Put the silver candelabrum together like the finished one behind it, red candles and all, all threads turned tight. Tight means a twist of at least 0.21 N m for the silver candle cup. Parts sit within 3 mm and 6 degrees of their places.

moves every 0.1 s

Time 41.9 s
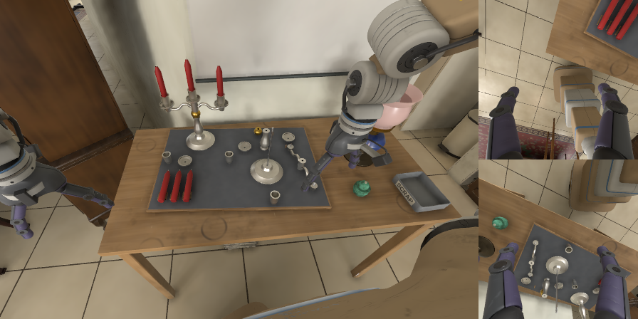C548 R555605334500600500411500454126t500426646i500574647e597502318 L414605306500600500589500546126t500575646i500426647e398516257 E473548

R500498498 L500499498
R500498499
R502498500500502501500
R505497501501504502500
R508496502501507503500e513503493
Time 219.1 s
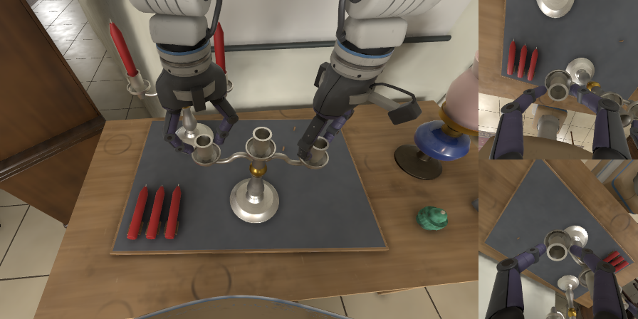C554 R535575314500600500432500427038t500472646i500527647e581485286 L486575315500600501588499547038t500528646i500473646e438488287 E499554

R499498499500443500500 L500499499500443500500
R499498499501445500500 L499499498500444500500
R500499498501443500500 L499499498500443500500e498508507
R500499498500444500500 L500499499500444499500e500506504
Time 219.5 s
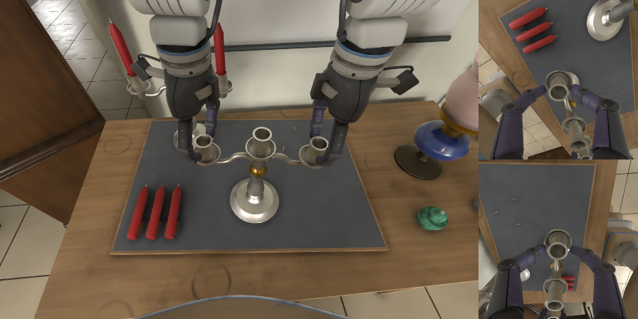C554 R535575314500600501510501401038t500472646i500527647e580482283 L486575315500600501523499597038t500528646i500473646e437492290 E499554

R500499499500444500500e497499499 L500499499500444500500e501503502
R500498499501444500500 L500499499500442500500e503501500
R500498499501443500500e498500500 L500499499500442500500e502501500
R500499499500443499500 L500499498500442500500e502500500
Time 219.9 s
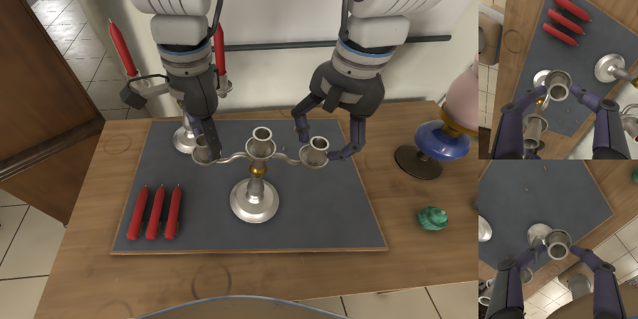C554 R536574314499600500581501441038t500472646i500527647e579481281 L486575315500600501442499581038t500528646i500473646e437492290 E499554

R500499499500444500500e498501502 L500499498500444499500e501501502
R500499499500443500500e502504504 L500499499500443499500e501501501
R500499499501444500500 L499499499499443500500e501502501
R500499499501445500500e500502502 L499498499499444500500e502500500
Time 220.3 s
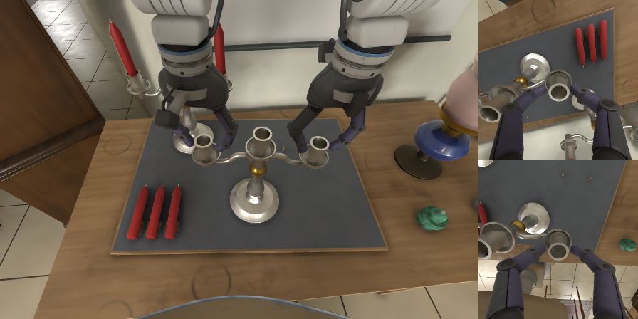C554 R536575314500600500598500521038t500472646i500527647e579481281 L486575315500600500401500510038t500528646i500473646e438492290 E499554

R499498499500444500500 L500499498500443500500e501500500
R499499499500447500500 L500499499501446500500e501500500
R500499499500466500500 L499499499500466500500
R500499499500487500500 L499499499500488499500
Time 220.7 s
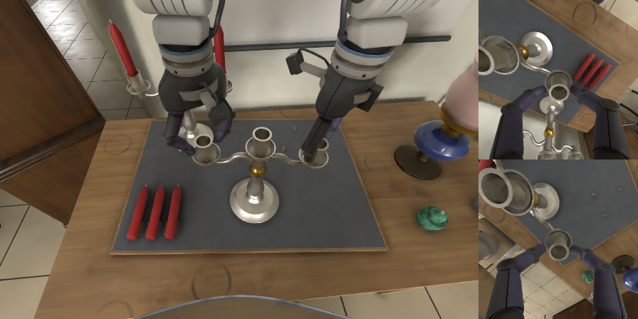C554 R536575314500600500562500578038t500472646i500527647e578480281 L486575315500600500417500444038t500528646i500473646e438492290 E499554

hold
L500499499500500500500
hold
hold
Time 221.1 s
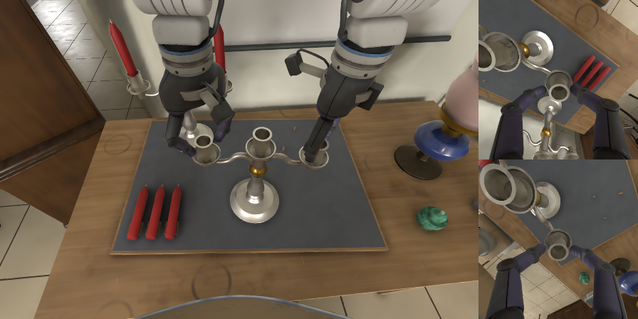C554 R536575314500600500560501580038t500472646i500527647e578480281 L486575315500600500419500442038t500528646i500473646e438493291 E499554

Rt500505500i500495500 Lt500495500i500505500
hold
Rt500505500i500495500 Lt500495500
Rt500505500i500495500 Lt500495500i500505500
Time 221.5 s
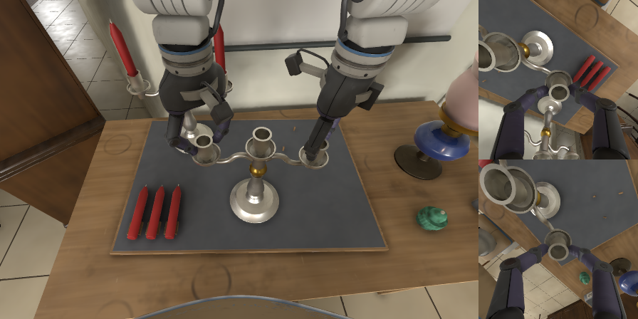C554 R536575314499600500560501580029t500477646i500523647e578480281 L486575315500600500419500442029t500523646i500477646e438493291 E499554

Rt500505500i500495500 Lt500500499i500505500
Rt500503500i500499500 Lt500501499
Rt500506498i500491497 Lt500496499i500503499
Rt500512495i500482493 Lt500488497i500511496
Rt500517493i500475490 Lt500482495i500520492
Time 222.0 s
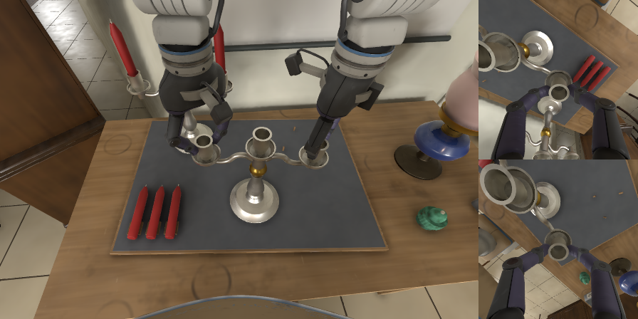C554 R536575314499600500560501580024t500480646i500520646e578480281 L486575315500600500419500442024t500521646i500481646e438493291 E499554

Ri500476490 Lt500482493i500523490
R500498499500504500500i500475490 L500498499500504500500
R500498499500524500500i500476490 L500498498500524500500i500523490
R500498498500545500500 L500498498501545500500t500483494
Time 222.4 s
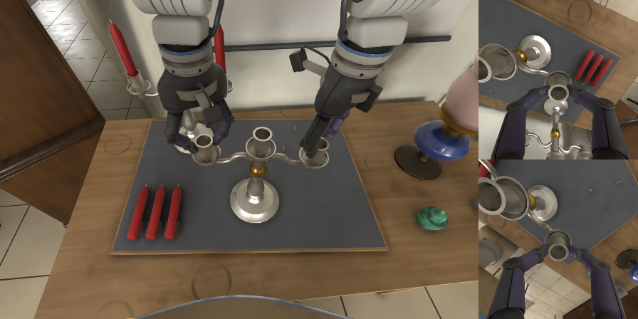C554 R536575314499600500577501563023t500480646i500520646e579481281 L486575315500600500407500463023t500520646i500481646e438492290 E499554

R500498498500554500500 L499498498501554500500e503490492
R499498498500556500500 L499498498500557500500
R499498498500556500500 L500498498500557500500
R499498498500557500500 L500498498500558500500
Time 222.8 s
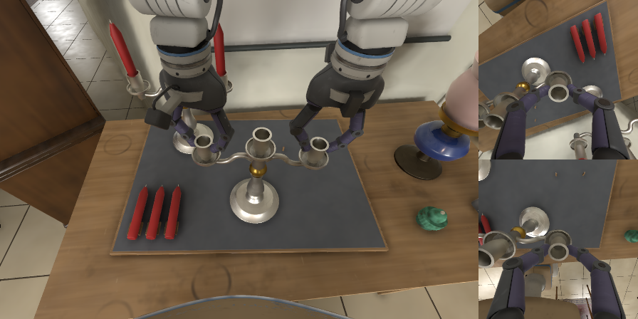C554 R536575314499600500599501486023t500480646i500520646e581484284 L486575315500600500410500544023t500520646i500481646e438488287 E499554

R499498498500558500500 L500498498500559500500e506491490
R499498498500557500500 L500499498500558500500
R499498498500557500500 L500498498500558500500
R499498499500557500500e499506505 L500498498500558500500
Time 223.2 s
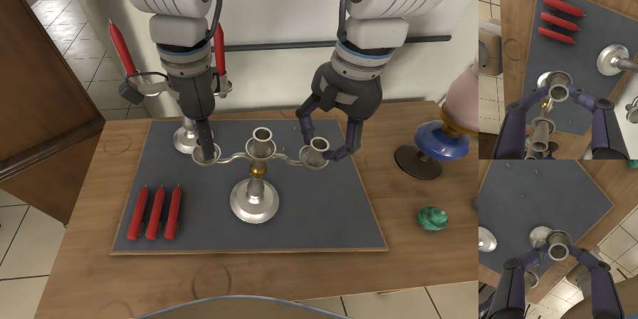C554 R536575314500600500554501416023t500480646i500520646e583487287 L486575315500600500476500597023t500521646i500481646e440484283 E499554

R498498499500556500500 L500499498501557500500
R498498498500556500500 L499498498501556500500
R499498499500557500500 L499498498500557500500
R499498499500557500500e499506506 L500498498500558500500e504498497
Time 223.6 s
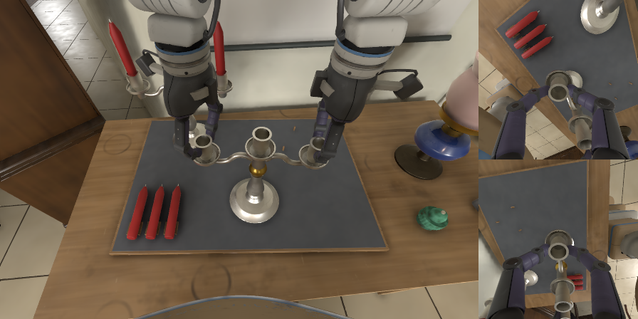C554 R535575314500600501475501403023t500480646i500520646e583489289 L485575315500600500556500583023t500520646i500481646e442481279 E499554

R498498499500557500500 L500498498500558500500e502500500
R498498499500557500500e498502502 L500498499500558500500e501502503
R499498499500556500500e498500500 L500498499500557500500e501502503
R499498499500557500500 L500498498500558500500
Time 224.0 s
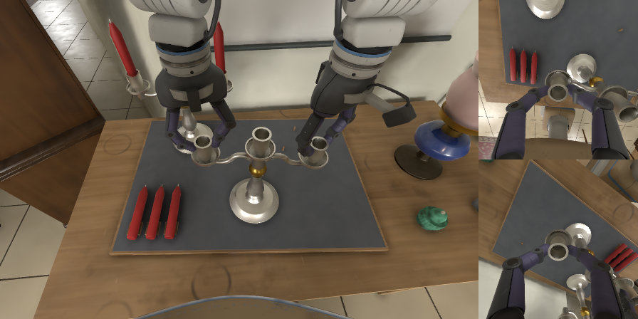C554 R535575314501600500411501454023t500480646i500519646e583490290 L486575315500600500599500512023t500520646i500480646e443481279 E499554

R499498499500557501500e499500501 L499498499500558500500e501501501
R499498499500557501500 L499498499500557500500e499503504
R499498499500556500500e499502502 L500498499500557499500e499502503
R499498499500556500500e498499499 L500498499500557500500e501501501
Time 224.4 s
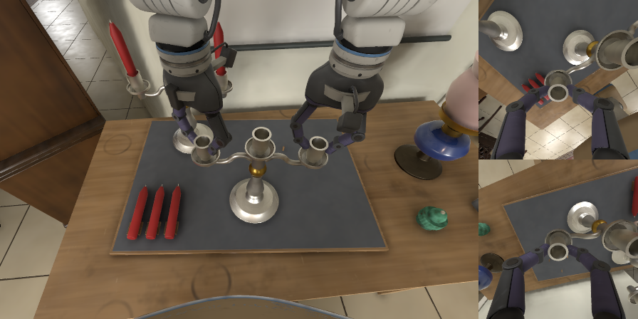C554 R535575314500600500407500537023t500480646i500519646e583491291 L486575315500600500574500433023t500520646i500480646e443482279 E499554

R499498499500557500500 L500498499501558500500
R500498499500552500500e500503502 L500498499500552500500
R500498499500534500500 L499498499500534500500
R500498499500513500500 L499498499500514500500
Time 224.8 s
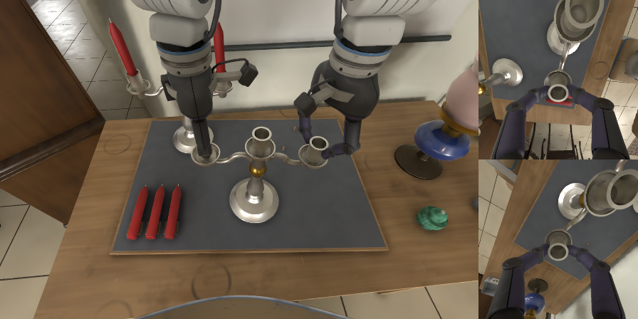C554 R535575314500600500444501583023t500480646i500519646e583491291 L486575315500600500522500402023t500520646i500481646e444480277 E499554

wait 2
Rt500513495i500482493 Lt500488496i500518493
Rt500504498i500494498 Lt500496499i500506498
Rt500499500i500501500 Lt500501500i500499500
Rt500497500i500503500 Lt500503500i500497500
Rt500496500i500505500 Lt500505500i500495500
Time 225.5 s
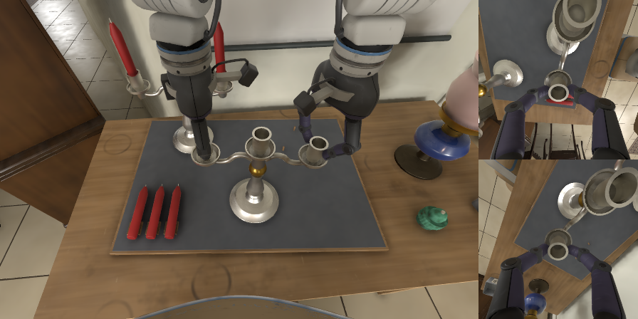C554 R535575314500600500444500583028t500477646i500522646e584491291 L486575315500600500521500402028t500523646i500478646e445480277 E499554

R499498498t500494500i500506500 Lt500506499i500493500
Rt500496500 Li500495500
Lt500502500
R500499499500497500500i500501500 L500499499500496500500
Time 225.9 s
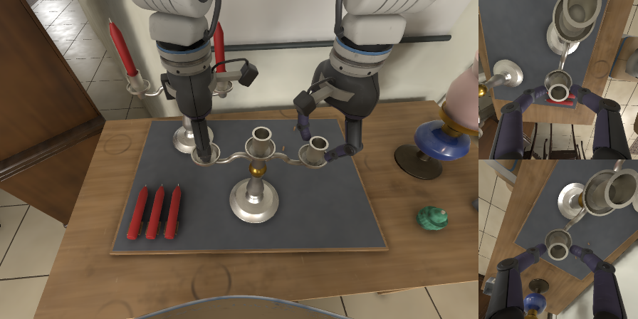C554 R535574314500600500444501583038t500473646i500527647e583491291 L486575315500600500522500402039t500528646i500473646e445480277 E499554

R499499499500478500500 L500499499500477500500
R499499499501458500500 L499499498500458500500
R499499498501447500500 L499499498500448499500
R499498498500446500500e496493495 L499499498500446499500
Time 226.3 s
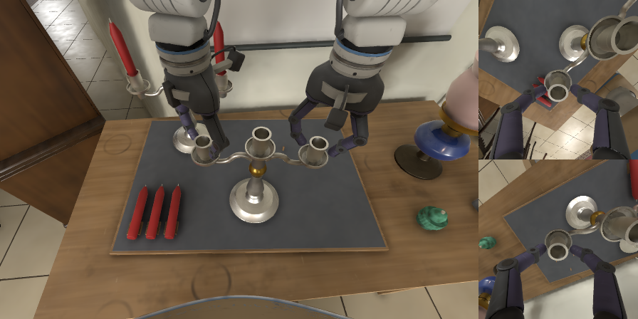C554 R535575314500600500406500534038t500473646i500527647e583490290 L486575315501600500575499434039t500528646i500473646e442482280 E499554

R499498498500446500500 L499498499500446500500
R499499498500447500500 L500498499500447501500
R500499499500447500500e495493495 L500499498500447500500
R500499499500445499500 L500499498500445500500
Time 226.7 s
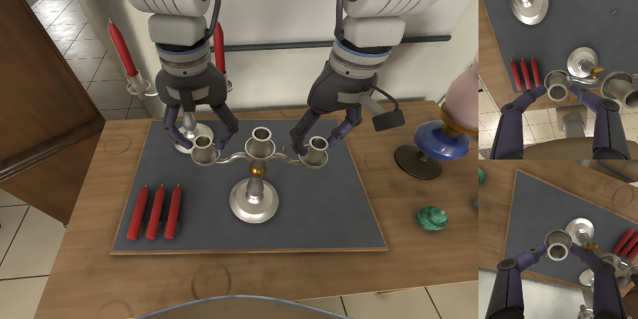C554 R535575314500600500410500457038t500472646i500527647e582487287 L486575315501600500600499508039t500528646i500473646e439485284 E499554

R499498498501446500500 L499499498500446500500
R500499498500445500500 L499499499500445500500
R500498499500446500500e495494494 L500499499500446500500
R499498499501447500500 L500499498500447500500
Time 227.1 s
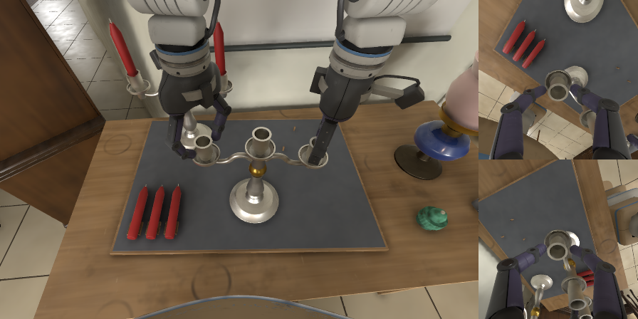C554 R535575314500600500469500405038t500472646i500527647e581484285 L486575315501600500563499578039t500528646i500473646e437489288 E499554

R500498498501446500500 L500499498500446500500
R500499498500446500500 L500499498500446500500e501507506
R500499499500445500500 L500499499500446500500
R500499499500446500500 L500499499500447500500e502503502
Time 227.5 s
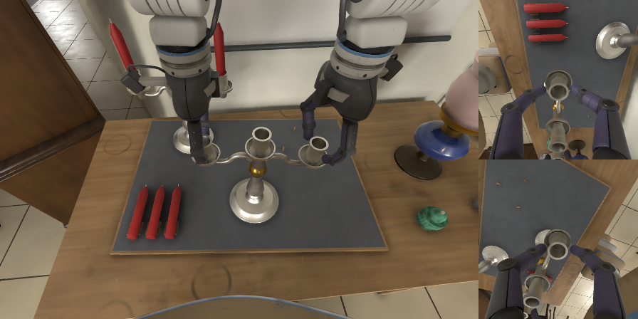C554 R535575314500600500548500412038t500472646i500527647e579482282 L486575315501600501487499599039t500528646i500473646e437492291 E499554

R500499499500446500500e497499499 L500499499500446500500e503501500
R500498499501446500500 L500499499500446500500e503500499
R500499499501445500500e500502502 L500499498499445500500e501501501
R499499499500450500500 L499499498500446500500e501501501
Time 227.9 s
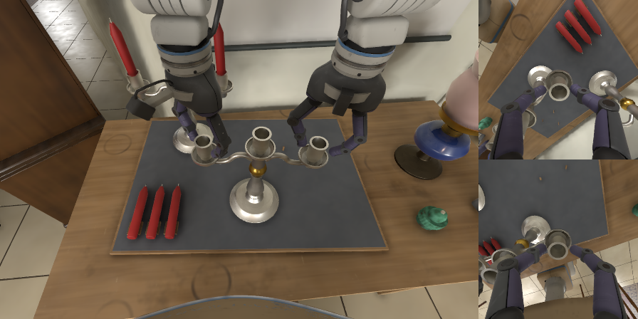C554 R535575314499600500596501474038t500472646i500527647e579481281 L486575315500600500419500559039t500528646i500473646e437492290 E499554

R499499499500468500500 L499499499500445500500e501502502
L500499499500449499500e501500500
L500498499500468499500
R500498499500500500500 L499498499500489500500
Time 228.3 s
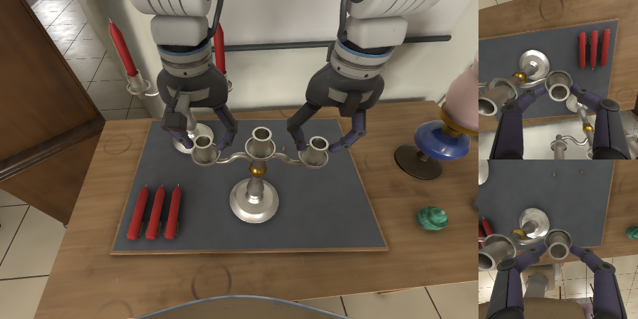C554 R535575314500600500600500492038t500472646i500527647e578481281 L486575315500600500400500505039t500528646i500473646e437492290 E499554

hold
hold
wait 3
R499500499 L499500498
R500501500
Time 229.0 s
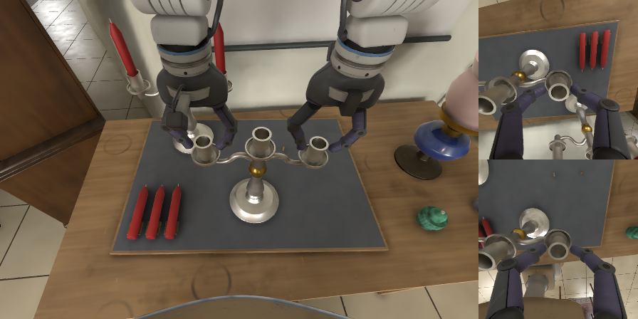C554 R535575314500600500600500492038t500472646i500527647e578481281 L486575315500600500400500504039t500528646i500473646e437492290 E499554

R500500500 L499500498
hold
hold
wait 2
Rt500512500i500488500 Lt500488500i500512500
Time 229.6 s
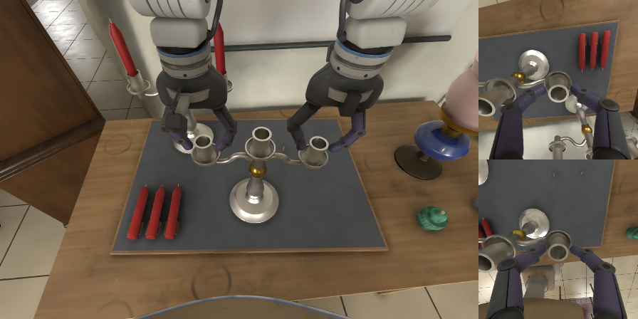C554 R536575314500600500600500492038t500472646i500527647e578481282 L486575315500600500400500505039t500528646i500473646e437492290 E499554

hold
Rt500506500i500495500 Lt500492500i500511500
Rt500507497i500489496 Lt500494497i500508497
Rt500516492i500475488 Lt500484492i500523489
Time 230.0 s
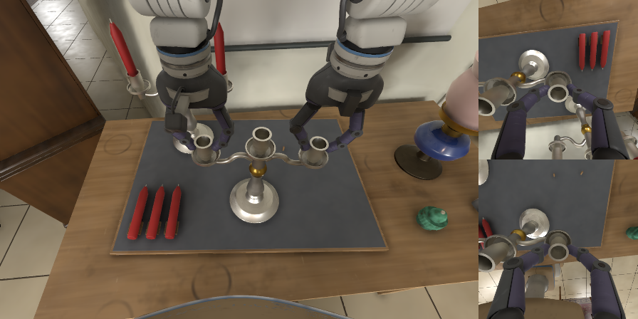C554 R536575314500600500600500492024t500480646i500520647e578481282 L486575315500600500400500505024t500521647i500480647e437492290 E499554

Rt500525487i500463479 Lt500475487i500534481
R500498498500509500500t500525487i500464480 L500498499500509500500i500534481
R500498498500525500500t500526487i500463480 L500498499500526500500t500473487i500536480
R500498498500536500500 L500498498500538500500
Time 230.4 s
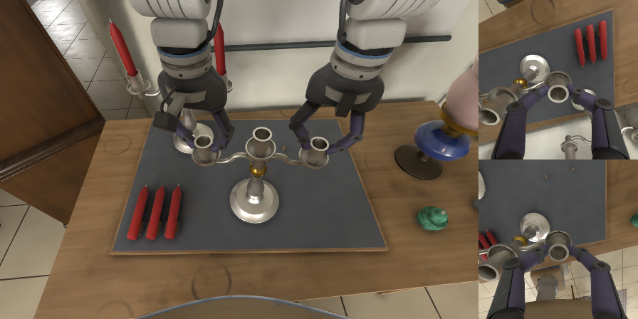C554 R536575314500600500595500469021t500481645i500519646e579482282 L486575315500600500404500529021t500519645i500481646e437492290 E499554

R500498499500541500500t500525488 L500498498500542500500
R499498499500541500500 L500498498500542500500
R499498498501540500500 L500498498500542500500e503492493
R499498498501532500500 L500498497500534500500
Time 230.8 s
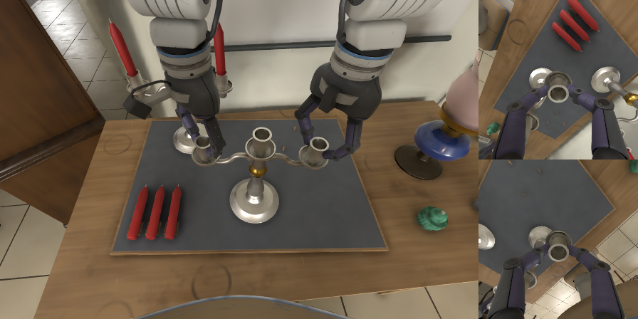C554 R536575314500600501562501421021t500481645i500519646e581484284 L486575315500600500438500578021t500519646i500481646e438489287 E499554

R499498498500516500500 L500498497501517500500
R499498499
L500498498
hold
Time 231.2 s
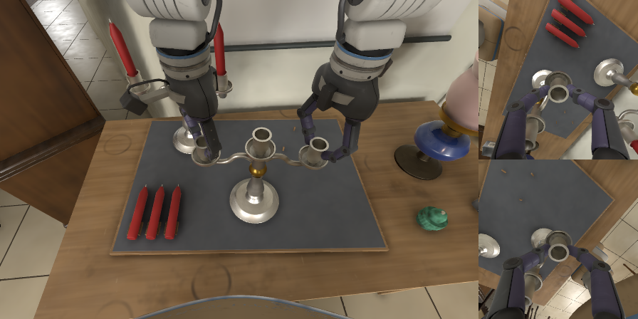C554 R536575314500600500556500417021t500481645i500519646e581484285 L485575315500600501445499583021t500519646i500481646e438488287 E499554

R499498499500507500500 L500498498500507500500
R499498499500520500500 L500498498500519500500
R499498499500521500500 L500498498500521500500
R499498499501512500500 L500498497500512500500
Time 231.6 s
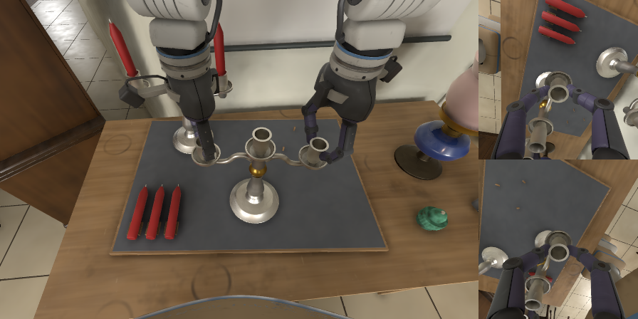C554 R536575314500600500537500407021t500481645i500519646e581485286 L485575315500600501463499593021t500519646i500482646e438487286 E499554

hold
hold
R499498499500513500500 L500498497500513500500
R499498499500524500500 L500498497500524500500
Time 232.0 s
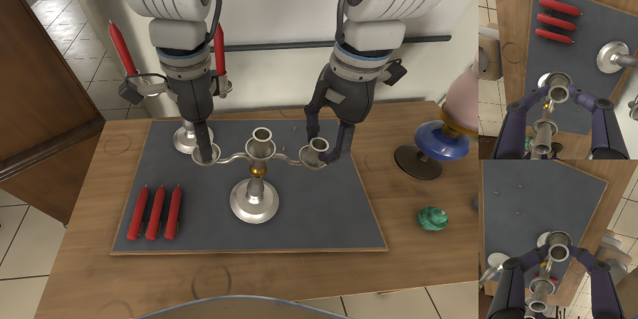C554 R536575314500600500524500403021t500481645i500519646e581486286 L485575315500600501475499597021t500520646i500482646e439487286 E499554

R499498499500518501500 L500498497499519500500
R499498499500508501500
hold
hold
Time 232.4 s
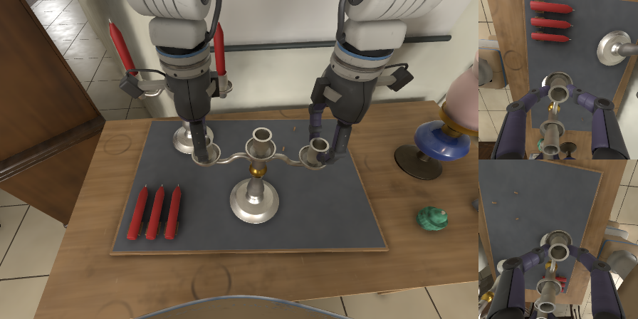C554 R536575314500600500514500401021t500481645i500519646e582486286 L485575315500600500486500599021t500520646i500482646e439487285 E499554

R499498499501514500500 L500498497500514500500
R499498500501524500500e497501501 L500498497500524500500
R499498500500519500500 L502498497500519499500
hold
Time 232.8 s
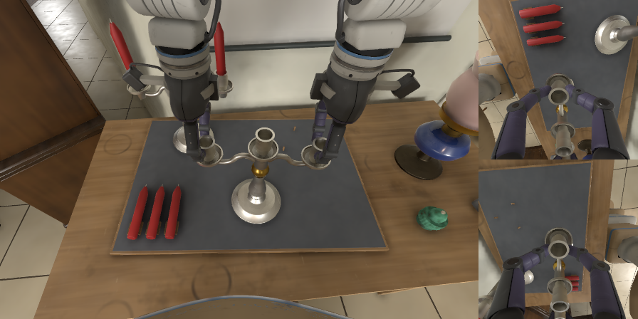C554 R536575314500600500491500400020t500482645i500519646e582486287 L485575315500600500509500600020t500519645i500483645e439486284 E499554

hold
L501498498
Rt500519492i500471487 Lt500480491i500527487
Rt500507498i500490497 Lt500493498i500510497
Rt500499500i500501500 Lt500501500i500499500
Rt500497500i500503500 Lt500503500i500497500
Rt500495500i500504500 Lt500504500i500495500
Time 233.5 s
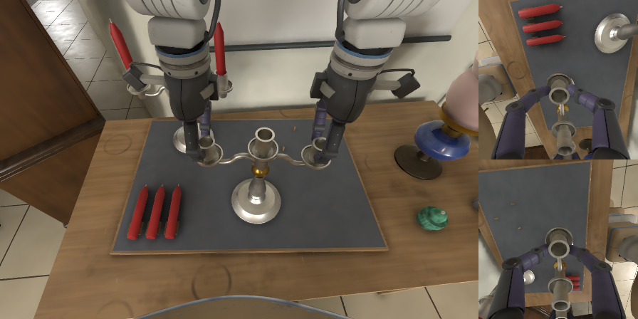C554 R535575314500600500491500400026t500479646i500522646e582486287 L486575315500600500509500600026t500522646i500480646e439486284 E499554

Rt500491500i500508500 Lt500508499i500490500
Lt500509500
Lt500505500i500494501
Ri500502500
Lt500499500
